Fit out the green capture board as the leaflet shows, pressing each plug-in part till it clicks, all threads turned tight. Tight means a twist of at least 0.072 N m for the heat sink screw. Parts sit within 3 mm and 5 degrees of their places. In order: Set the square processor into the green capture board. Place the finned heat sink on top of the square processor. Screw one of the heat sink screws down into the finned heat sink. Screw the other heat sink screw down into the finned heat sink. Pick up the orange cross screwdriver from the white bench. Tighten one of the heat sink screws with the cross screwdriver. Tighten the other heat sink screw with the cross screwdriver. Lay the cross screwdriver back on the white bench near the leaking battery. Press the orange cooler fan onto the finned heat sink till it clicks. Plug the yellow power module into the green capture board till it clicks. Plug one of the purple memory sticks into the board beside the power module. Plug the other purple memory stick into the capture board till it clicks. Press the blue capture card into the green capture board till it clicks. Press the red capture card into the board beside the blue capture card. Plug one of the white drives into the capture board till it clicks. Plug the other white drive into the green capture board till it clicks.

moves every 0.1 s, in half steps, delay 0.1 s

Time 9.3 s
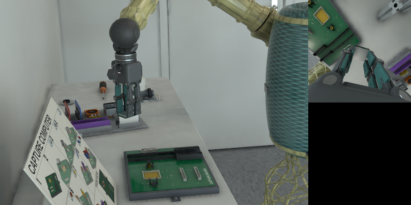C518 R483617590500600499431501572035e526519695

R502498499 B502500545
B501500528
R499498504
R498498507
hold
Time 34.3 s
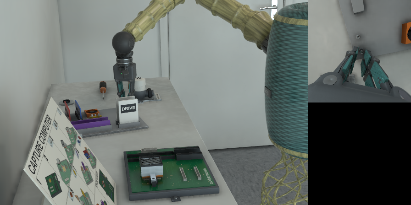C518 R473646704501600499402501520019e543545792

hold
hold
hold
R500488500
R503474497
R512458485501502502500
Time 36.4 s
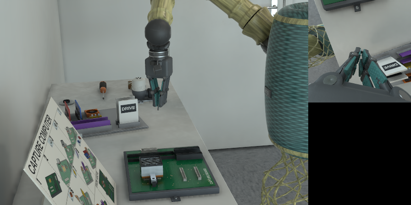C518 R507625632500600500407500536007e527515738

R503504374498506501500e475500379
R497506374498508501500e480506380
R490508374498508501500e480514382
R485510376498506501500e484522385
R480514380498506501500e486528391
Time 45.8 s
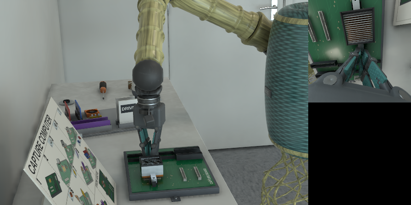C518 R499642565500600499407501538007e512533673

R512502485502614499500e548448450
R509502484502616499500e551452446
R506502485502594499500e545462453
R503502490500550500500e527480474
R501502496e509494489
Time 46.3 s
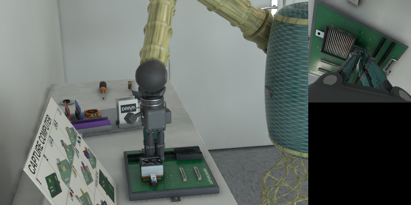C518 R501642562501600499482501598007e524521662

Re501500496
hold
R501502497500500500510
R501502497500500500507
hold
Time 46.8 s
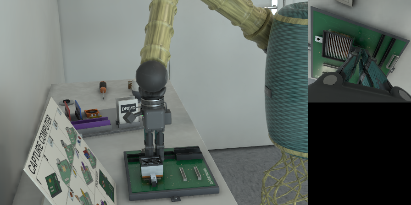C518 R501642562501600499488501599010e525520661

hold
R499502503500480500500
R497500510500436500500e468528530
R494498513500400500500e452544546
R490498514500388500500e451550549
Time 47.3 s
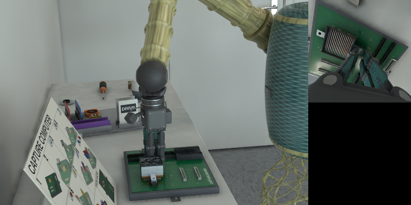C518 R501642562500600499466501594014e522522663

R489500510501388502500e455552541
R487500506501390502500e459552535
R487500505500392500500e464550529
R486502503500396500500e468550524
R487500498501396502500e470550519
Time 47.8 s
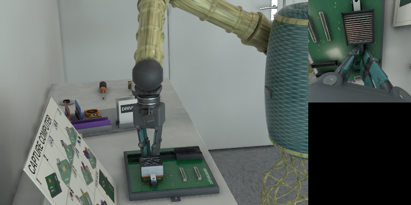C518 R498641565500600499404501528015e511536675

R488500496501398502500e475546513
R487500494500398500500e478544510
R489502493500396500500e481544507
R492502490500396500500e484542501
R495500487501398502500e487538498
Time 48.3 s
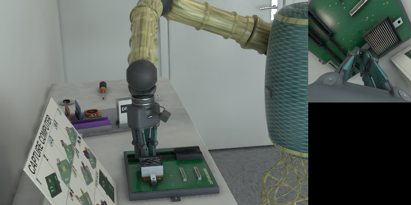C518 R494641564501600499430500428015e504548679

R497502486501398502500e489536498
R499504485500400500500e490536495
R501504489500432500500e494522496
R501506497500474500485e497510499
R502506499
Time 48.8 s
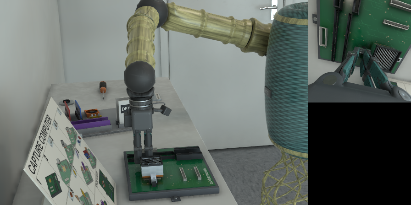C518 R493641561501600499506499400014e501557678

R502506499500500500500
hold
R501506497500504500500
R501506502500536500500
R503506508500578500500e507476502
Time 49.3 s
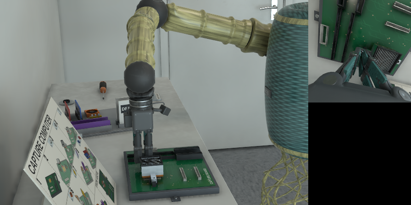C518 R493642561501600499512499401007e501558678

R504506511500600500500e510468503
R508506510500604500500e513464500
R510506509500606500500e514462497
R511504507502606499500e516460492
R512504504502606499500e521456486
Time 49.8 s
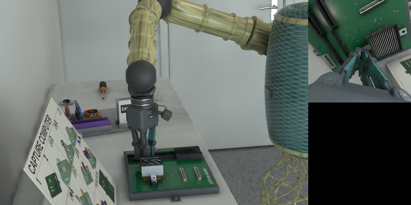C518 R494642564500600498433499426007e504549679

R515504501502606499500e524454483
R515504499502606499500e526454478
R516504497500608500500e529452475
R515504495500610500500e532452470
R514504491502610499500e536450464
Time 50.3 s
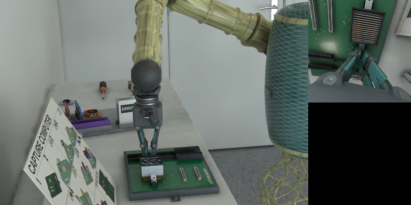C518 R498642566500600499401501514007e510537676

R513504487502610499500e542450456
R512504485502612499500e547450452
R509504484502614499500e549450447
R505504484503604501500e548458448
R502504489503564501500e531476466
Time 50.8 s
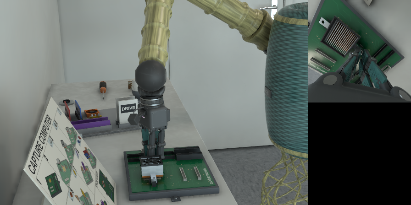C518 R501642564501600498452502588007e520524666

Re514492485
hold
R499504498500502500500
R499504496500502500510
R499504496500502500507
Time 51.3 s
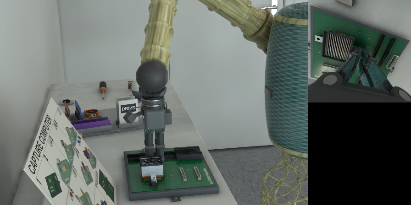C518 R501642562500600499487501599007e524521661

R499504498
hold
R501504502500490500500
R500502506500450500500
R496500512500410500500e457536542
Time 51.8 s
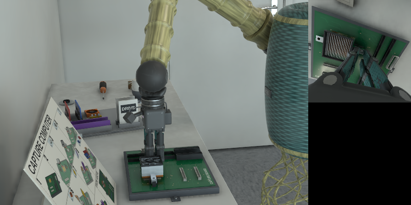C518 R501642562500600499484501599014e524521662

R493500515500392500500e449548549
R490500514500390500500e454550544
R488500508500392500500e460550537
R487500505501394502500e464552529
R486502503501394502500e468550524
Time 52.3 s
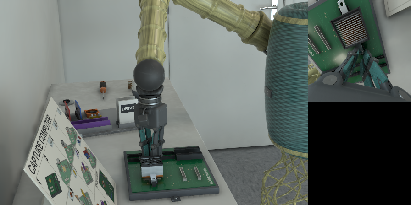C518 R499641565501600499410501544015e513533673

R485500501500396500500e471548521
R489500498500398500500e475546515
R488500496501398502500e478546510
R489502491501396502500e480544505
R490502489500398500500e484540501
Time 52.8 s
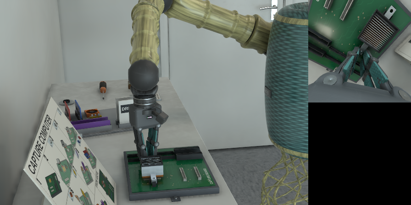C518 R496641565501600499409500459015e505546679

R494500487500398500500e487536500
R496500489501398502500e489538498
R499502485501396502500e489538493
R500504487500416500500e492530494
R500506494500458500500
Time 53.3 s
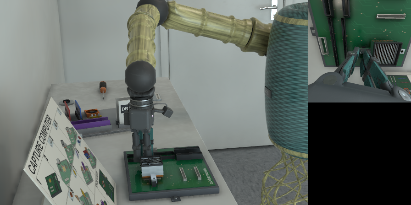C518 R493641562500600499493499400015e501556678

R502506499500488500485
hold
hold
hold
R502506499500522500500
